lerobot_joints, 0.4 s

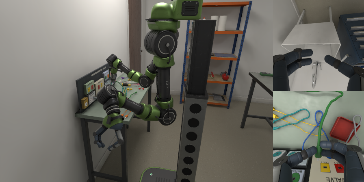R joints 12 19 101 -38 -99 -121, 564 -390 1014, 5 -1 -100, -13 99 -1, 6, tips 0 -11 127, 12 11 130, -12 11 130. L joints 36 -13 137 -59 -115 -65, 252 518 1051, 13 59 -80, -98 21 -1, 26, tips 0 22 129, 12 -21 130, -12 -21 130. Torso joints 703. Base. Camera -20 1051 1544, 23 -90 -37, -97 -25 0
{"right_j1.pos": 12.0, "right_j2.pos": 18.6, "right_j3.pos": 101.0, "right_j4.pos": -37.7, "right_j5.pos": -98.8, "right_j6.pos": -121.2, "right_grip.pos": 4, "right_thumb_x.pos": 0.0, "right_thumb_y.pos": -11.5, "right_thumb_z.pos": 127.0, "right_index_x.pos": 11.5, "right_index_y.pos": 11.3, "right_index_z.pos": 129.9, "right_middle_x.pos": -11.5, "right_middle_y.pos": 11.2, "right_middle_z.pos": 130.4, "left_j1.pos": 35.8, "left_j2.pos": -12.7, "left_j3.pos": 136.8, "left_j4.pos": -59.5, "left_j5.pos": -114.8, "left_j6.pos": -65.2, "left_grip.pos": 21, "left_thumb_x.pos": 0.0, "left_thumb_y.pos": 22.1, "left_thumb_z.pos": 129.4, "left_index_x.pos": 11.5, "left_index_y.pos": -20.8, "left_index_z.pos": 130.5, "left_middle_x.pos": -11.5, "left_middle_y.pos": -21.5, "left_middle_z.pos": 130.5, "t1.pos": 702.5, "forward.pos": 0.0, "left.pos": 0.0, "turn_left.pos": 0.0}

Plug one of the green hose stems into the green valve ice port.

{"right_j1.pos": 10.3, "right_j2.pos": 24.8, "right_j3.pos": 75.8, "right_j4.pos": -37.8, "right_j5.pos": -84.5, "right_j6.pos": -108.1, "right_grip.pos": 0, "right_thumb_x.pos": 0.0, "right_thumb_y.pos": -1.2, "right_thumb_z.pos": 120.9, "right_index_x.pos": 11.5, "right_index_y.pos": 3.4, "right_index_z.pos": 125.4, "right_middle_x.pos": -11.5, "right_middle_y.pos": 1.1, "right_middle_z.pos": 124.9, "left_j1.pos": 35.8, "left_j2.pos": -12.7, "left_j3.pos": 136.8, "left_j4.pos": -59.4, "left_j5.pos": -114.8, "left_j6.pos": -65.2, "left_grip.pos": 21, "left_thumb_x.pos": 0.0, "left_thumb_y.pos": 22.5, "left_thumb_z.pos": 129.4, "left_index_x.pos": 11.5, "left_index_y.pos": -20.7, "left_index_z.pos": 130.5, "left_middle_x.pos": -11.5, "left_middle_y.pos": -22.0, "left_middle_z.pos": 130.4, "t1.pos": 702.6, "forward.pos": 0.0, "left.pos": 0.1, "turn_left.pos": 0.0}
